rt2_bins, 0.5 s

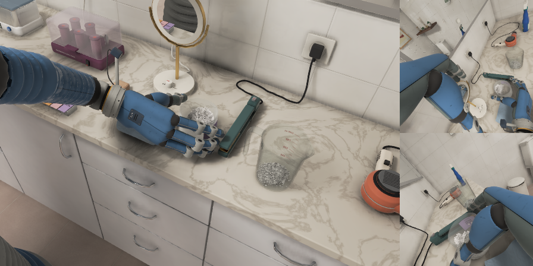R 830 92 68, 87 24 -42, 26 -97 0, 154, tips 26 -18 196, 37 167 198, 7 167 200, -22 169 193. L 705 232 425, 0 0 -100, -100 0 0, 154, tips 26 17 196, 37 -167 198, 7 -168 200, -22 -169 194. Camera 584 -595 742, 25 66 -71, 95 -29 6

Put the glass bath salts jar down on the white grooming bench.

0 106 122 139 128 128 128 1 128 128 128 128 128 128 128 128 128 128 128 128 128 128 128 128 128 128 0 128 128 128 128 128 128 128 128 128 128 128 128
